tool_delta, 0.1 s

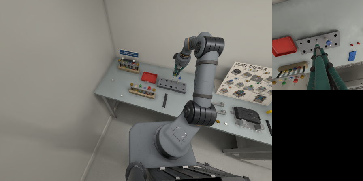R 347 682 605, 0 100 1, 98 0 22, 14. Camera 826, 0 84 54, 100 0 0

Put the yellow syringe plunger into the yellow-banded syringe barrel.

R499476488500499500494
